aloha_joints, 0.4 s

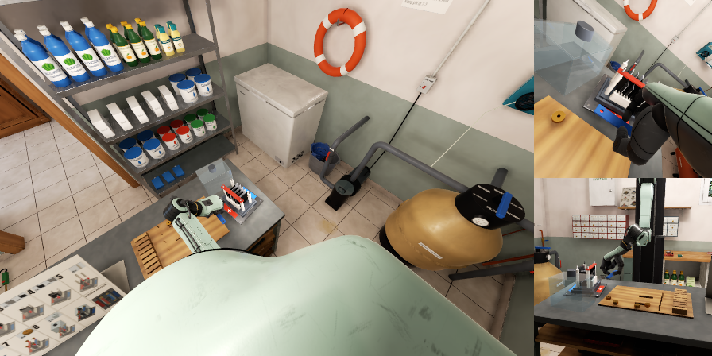R joints -1 9 93 -38 -100 83, 546 -113 97, 1 0 -100, 0 -100 0, 5, tips 23 40 129, 24 73 131, 8 54 76, -14 51 67. Torso joints 831. Base. Camera 84 -48 940, 43 -39 -82, -67 -74 0
[-0.022, 0.164, 1.625, -0.657, -1.751, 1.456, 0.04, 0.023, 0.040, 0.129, 0.024, 0.073, 0.131, 0.008, 0.054, 0.076, -0.014, 0.051, 0.067, 0.831, 0.000, 0.000, 0.000]

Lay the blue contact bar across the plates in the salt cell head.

[0.126, 0.202, 1.746, -0.647, -1.759, 1.194, 0.00, 0.023, 0.047, 0.125, 0.025, 0.067, 0.128, 0.008, 0.054, 0.077, -0.014, 0.052, 0.067, 0.831, 0.000, 0.000, 0.000]
